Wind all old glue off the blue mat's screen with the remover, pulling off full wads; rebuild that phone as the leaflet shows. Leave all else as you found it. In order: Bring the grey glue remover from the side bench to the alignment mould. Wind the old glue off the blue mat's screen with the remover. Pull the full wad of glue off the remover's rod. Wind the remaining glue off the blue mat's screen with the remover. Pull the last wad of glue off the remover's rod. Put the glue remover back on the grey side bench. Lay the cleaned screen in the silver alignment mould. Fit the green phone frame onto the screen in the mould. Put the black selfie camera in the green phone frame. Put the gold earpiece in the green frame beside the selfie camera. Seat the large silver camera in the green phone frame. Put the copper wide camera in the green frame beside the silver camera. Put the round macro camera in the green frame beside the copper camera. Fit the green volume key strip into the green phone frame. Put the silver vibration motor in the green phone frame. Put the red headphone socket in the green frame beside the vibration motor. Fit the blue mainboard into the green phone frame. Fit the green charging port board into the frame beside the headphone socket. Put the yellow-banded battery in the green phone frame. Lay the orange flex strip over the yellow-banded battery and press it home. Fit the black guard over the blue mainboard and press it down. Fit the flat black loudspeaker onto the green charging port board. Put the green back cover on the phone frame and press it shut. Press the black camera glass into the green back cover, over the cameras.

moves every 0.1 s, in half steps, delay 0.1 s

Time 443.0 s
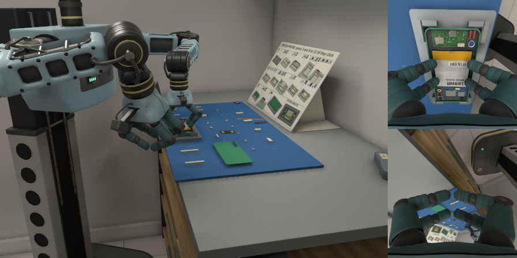C519 R483564409514594531409500542004t519490609i519510609m481509609r481490609e400527382 L490592518500600500402500480044t519529614i519469615m481469617r481529614e495531594

Lt500502501
L499496503
L499490503t500502501m500499500r500502501
L499480503t500501501r500501501
L498468501m500501498
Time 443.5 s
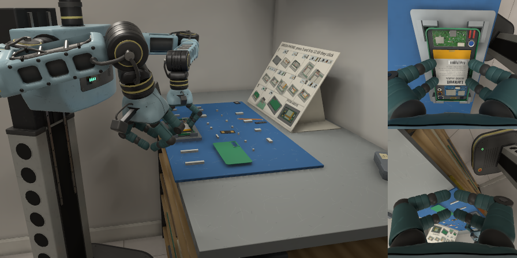C519 R483564409514594531409500542004t519490609i519510609m481509609r481490609e400527382 L490591518500600500402500480047t519531615i519468615m481468617r481531615e495531594

L498460501
L498468501m500500499
hold
Lr500501500
hold
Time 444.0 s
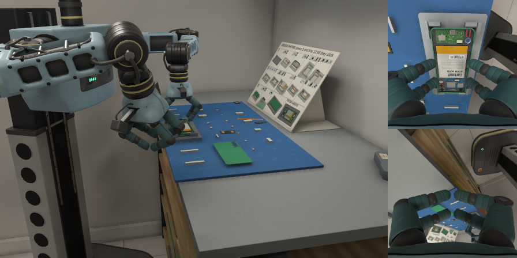C519 R483564409514594531409500542004t519490609i519510609m481509609r481490609e400527382 L490586518500600500402500480048t519532616i519468616m481468616r481532616e495529594

hold
L511500508500494500500t500490493i500510493m500509493r500490493
L524500518500486500500
L543502530500474500500t500492495i500509495m500509495r500491495
L558502539500464500500t500491499i500509498m500508498r500491498
L571504546500458500500t500489500i500511499m500512499r500489499
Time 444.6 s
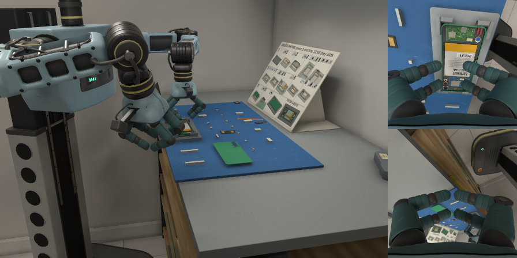C519 R483564409514594531409500542004t519490609i519510609m481509609r481490609e400527382 L495586520500600500404500472028t519522609i519478609m481478610r481522610e494529596

L577504550500454500500t500496497i500507496m500507496r500493496
L578504552502454499500t500496500i500504500m500504500r500496500
L579504551501452497500t500496498i500505497m500505497r500495497
L579504551501452497500t500491495i500512492m500512492r500488492
L579504551499452498500t500499500i500502500m500502500r500498500
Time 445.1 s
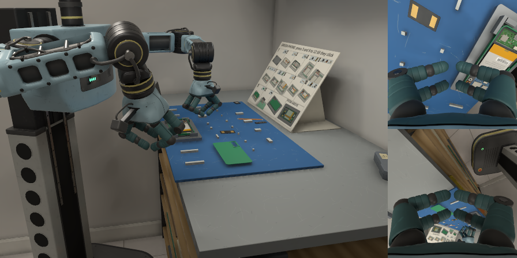C519 R483564409514594531409500542004t519490609i519510609m481509609r481490609e400527382 L511587530500600500418500443007t519511607i519488607m481488607r481512607e490529603

L578504552499452498500t500496498i500506497m500507497r500494497
L578504552500452500500t500504504i500495505m500496505r500505505
L578504552502452499500t500503503m500496504r500504504
L579504549502454499500
L579504549501454497500i500498502
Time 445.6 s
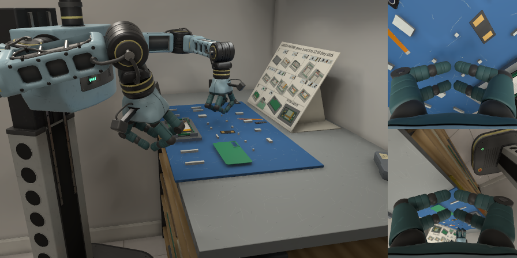C519 R483564410515594531409500542004t519490609i519510609m481509609r481490609e400527382 L527588540499600500442499418005t519511609i519489608m481490608r481510608e488529606

L579504549499454498500e506494493
L579504551499452498500
L579504551501452497500
L576506548501454497500
L569506543501458497500
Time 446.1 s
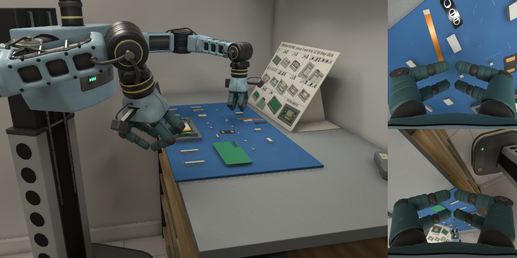C519 R483564410515594531409500542004t519490609i519510609m481509609r481490609e400527382 L544589550499600500472499404007t519512609i519488609m481489609r481511609e489529604

L554512534501466497500
L538518524501476497500
L522516514
L510508506499494498500
hold
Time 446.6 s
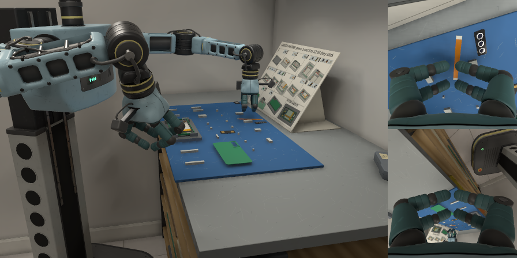C519 R483564410514594531409500542004t519490609i519510609m481509609r481490609e400527382 L553592556500600500492500400007t519512609i519488609m481489609r481511609e491530601

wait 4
L497500499
hold
hold
L491510495500504500500
L487522491500506500500
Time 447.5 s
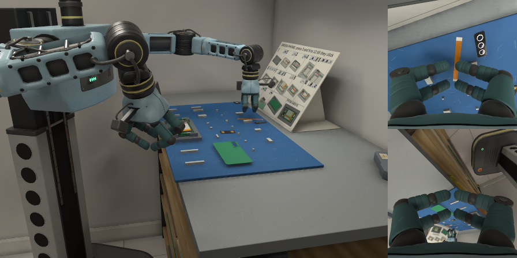C519 R483564410514594531409500542004t519490609i519510609m481509609r481490609e400527382 L554592556500600500492500400007t519512609i519488609m481489609r481511609e491530601

L486530489500508500500
L489532490
L493530494
L495524498
hold
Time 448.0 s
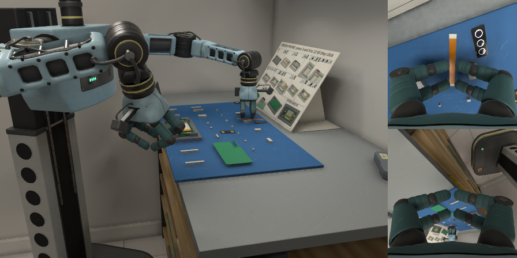C519 R483564409514594531409500542004t519490609i519510609m481509609r481490609e400527382 L552598554500600500488500401007t519512609i519488609m481489609r481511609e491532600

L498506501
L498502501
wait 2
Lt500495500i500505500m500505500r500495500
hold
Lt500495500i500505500
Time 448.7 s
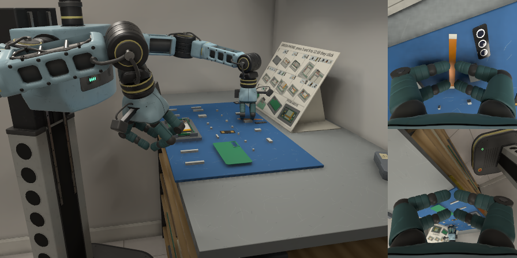C519 R483564410514594531409500542004t519490609i519510609m481509609r481490609e400527382 L552599554500600500488500401003t519509609i519490609m481491609r481509609e491533600

hold
Lt500499498i500502498m500502498r500498498
Lt500498497i500504496m500505496r500495496
Lt500497496i500506495m500506495r500494495
hold
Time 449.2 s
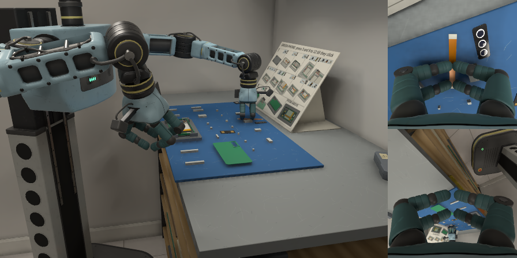C519 R483564409514594531409500542004t519490609i519510609m481509609r481490609e400527382 L552599554500600500488500401000t519507608i519493608m481493608r481507608e491533600

Lt500496498m500505497r500496498
hold
hold
hold
L498496501
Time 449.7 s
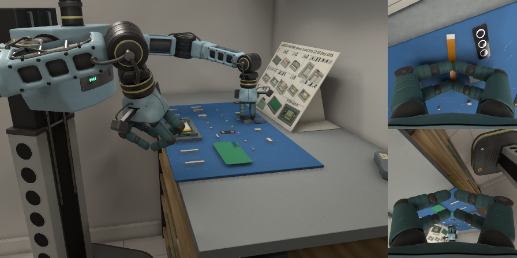C519 R483564409514594531409500542004t519490609i519510609m481509609r481490609e400527382 L552599553500600500488500401000t519506608i519493608m481493608r481505607e491533600

L498490501
L498478501
L498462501
L498452501
L498450501
L498460501
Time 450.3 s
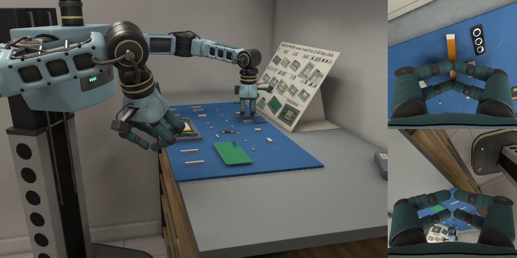C519 R483564410514594531409500542004t519490609i519510609m481509609r481490609e400527382 L552594554500600500488500401000t519506608i519493608m481493608r481505607e491531601

L498474501501500502500
hold
hold
hold
hold
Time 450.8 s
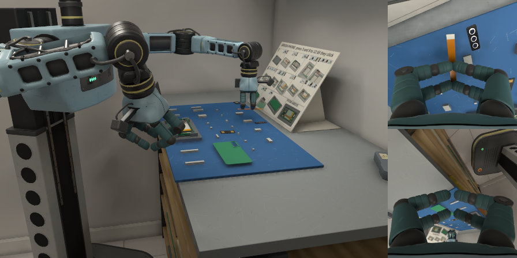C519 R483564409514594531409500542004t519490609i519510609m481509609r481490609e400527382 L552589553500600500488500401000t519506608i519493608m481493608r481505607e491530601

L485500496500508500500
L470500488500516500500
L451500477500528500500
L436498468500536500500
L425498463500544500500
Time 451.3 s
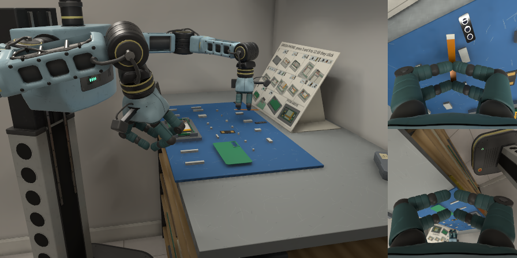C519 R483564410514594531409500542004t519490609i519510609m481509609r481490609e400527382 L547589551500600500479500402000t519506608i519493608m481493608r481505607e490530602

L419498461500546500500
L417498460500548500500
L416498458500550500500
L413498457501550502500
L413498457499550503500
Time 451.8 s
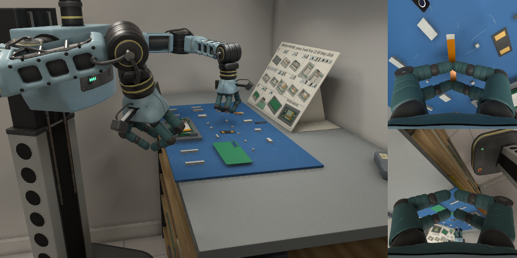C519 R483564410514594531409500542004t519490609i519510609m481509609r481490609e400527382 L531589543501600501448501415000t519506608i519493608m481493608r481505607e488530606

L414498459499550503500e500496500
L416498458499550503500e502494499
L416498458500550500500
L415498456500548500500
L415498456500548500500
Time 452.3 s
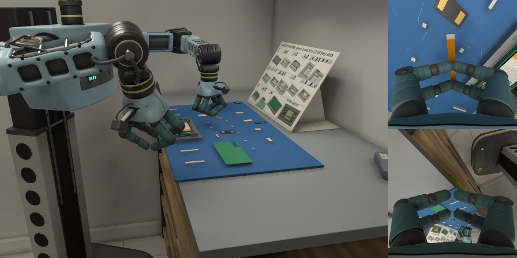C519 R483564410514594531409500542004t519490609i519510609m481509609r481490609e400526382 L514589534501600501422501438000t519506608i519493608m481493608r481505607e488529606

L416498458499548503500
L416498458499550503500
L417500460499548503500
L419502461500548500500
L426508464500542500500
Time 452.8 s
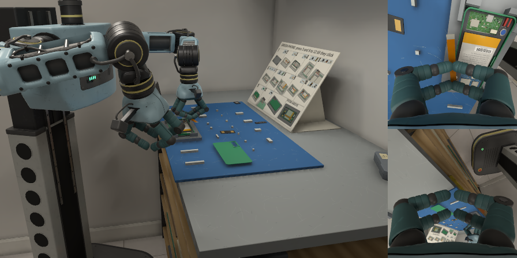C519 R483564409514594531409500542004t519490609i519510609m481509609r481490609e400526382 L497589525501600500405501468000t519506608i519493608m481493608r481505607e491530602

L442518472500534500500
L458528482499522503500
L476524491499512503500
L489514496
hold
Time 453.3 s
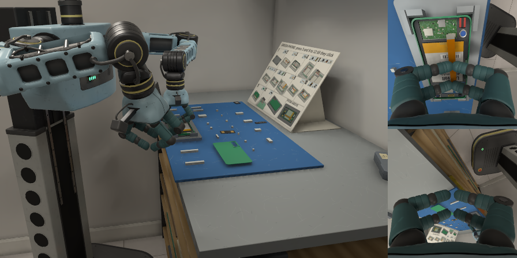C519 R483564409514594531409500542004t519490609i519510609m481509609r481490609e400526382 L487593520501600500401501487000t519506608i519493608m481493608r481505607e494532596

L498502501
hold
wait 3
L500500504
hold
hold
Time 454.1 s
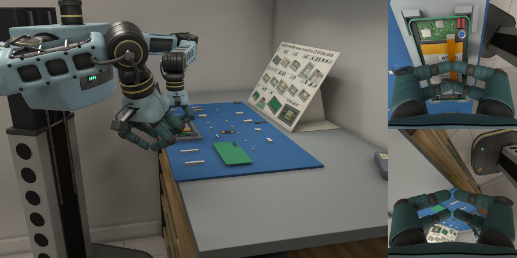C519 R483564409514594531409500542004t519490609i519510609m481509609r481490609e400526382 L487593520500600500401500487000t519506608i519493608m481493608r481505607e494533596

hold
hold
L499502503500502500500
L499504503
hold
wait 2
